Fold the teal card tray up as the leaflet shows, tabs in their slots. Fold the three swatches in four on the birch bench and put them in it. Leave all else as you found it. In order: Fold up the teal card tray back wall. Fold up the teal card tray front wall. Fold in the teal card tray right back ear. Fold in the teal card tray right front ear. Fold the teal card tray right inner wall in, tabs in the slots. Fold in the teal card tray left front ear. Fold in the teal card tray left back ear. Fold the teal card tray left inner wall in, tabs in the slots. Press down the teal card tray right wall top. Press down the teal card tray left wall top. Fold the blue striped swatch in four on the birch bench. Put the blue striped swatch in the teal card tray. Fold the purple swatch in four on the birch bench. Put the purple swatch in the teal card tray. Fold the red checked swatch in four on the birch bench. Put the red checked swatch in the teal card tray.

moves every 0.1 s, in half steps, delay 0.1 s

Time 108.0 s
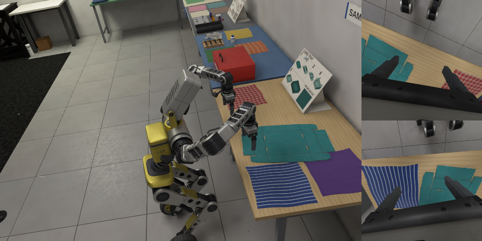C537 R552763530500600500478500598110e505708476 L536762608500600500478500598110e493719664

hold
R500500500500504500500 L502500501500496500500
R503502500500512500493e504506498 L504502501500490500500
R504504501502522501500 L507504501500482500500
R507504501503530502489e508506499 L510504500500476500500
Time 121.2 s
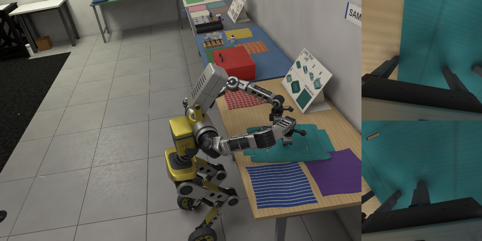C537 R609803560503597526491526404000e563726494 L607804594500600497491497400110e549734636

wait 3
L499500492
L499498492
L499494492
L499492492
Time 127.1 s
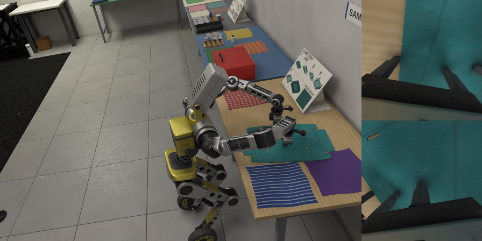C537 R609803560503597526491526404000e563727494 L607804595500600496490496401110e549734637

L500508490
L500508487
L498506486
L498506486
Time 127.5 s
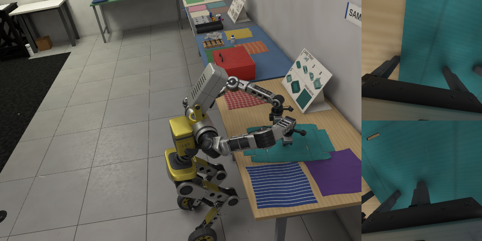C537 R609803560503597526491526404000e563727494 L607804595500600498491498400110e549734636

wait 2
L499502489
L499500489
L499496489
L499492489
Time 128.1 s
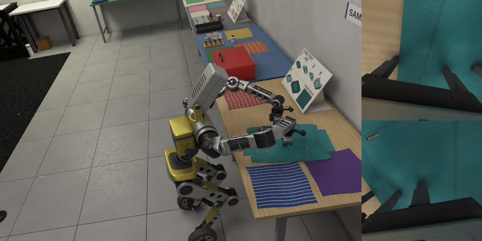C537 R609803560503597526491526404000e563726494 L607803594500600497491497400110e549734636

L499490489
L499488489
L499488489
L499488489
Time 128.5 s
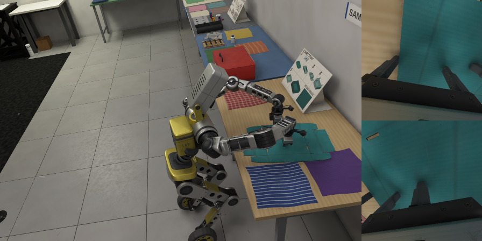C537 R609803559503597526491526404000e563726494 L607801594500600497491497400110e549734636

hold
hold
hold
L500494490
L499490489
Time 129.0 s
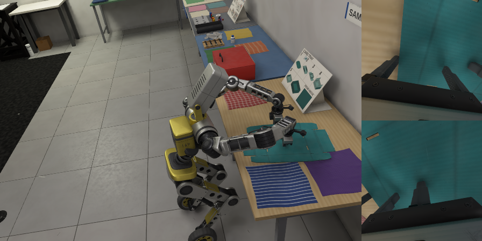C537 R609803559503597525491526404000e563726494 L607801594500600496491496401110e549733636

L499488489
L499488489
hold
hold
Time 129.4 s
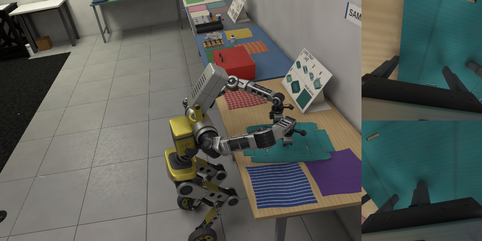C537 R609803559503597525491526404000e563726494 L607799593500600496491496401110e549733636

hold
R499516502 L500490484
R499520502 L498484480
L497480475
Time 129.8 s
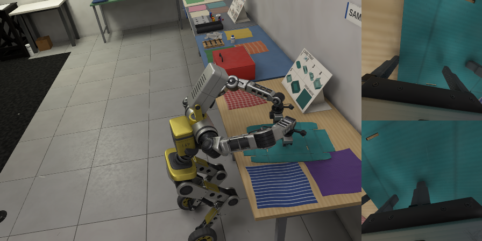C537 R609803559503597525491526404000e563726494 L607798593500600497491497400110e549732635

L497480472
L498482468
L496484466
L496488466
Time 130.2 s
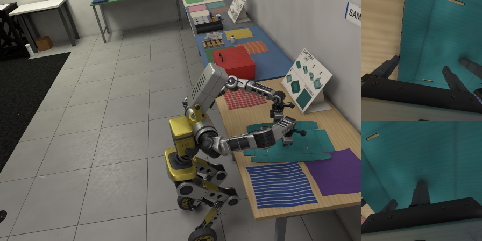C537 R609803559503597525491526404000e563726494 L606793590500600498491498400110e548731632

L498494468
L497500475
L498504480
hold
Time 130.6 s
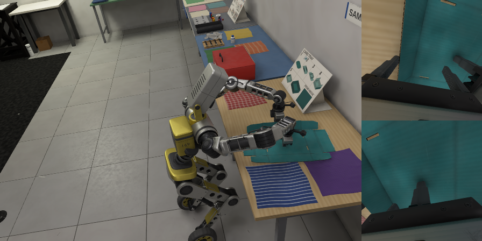C537 R609803559503597526491526404000e563727494 L606791587500600498491498400110e548731630

hold
L499500482482500503500
L499494476469500504500
L497492478463502504500
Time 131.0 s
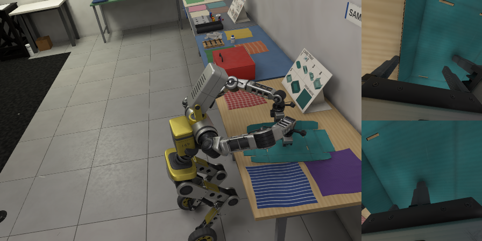C537 R609803559503597526491526404000e563727494 L606790586500600492491492401110e548731633

L498490480462502506500
L500488484462500506500
L500490487463500504500
L499492489468500502500
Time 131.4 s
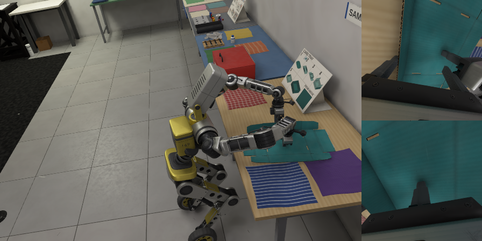C537 R609803559503597526491526404000e563727494 L606787584497595468491467406110e548733643

L500494490472500503500e498510532
Le500508516
hold
hold
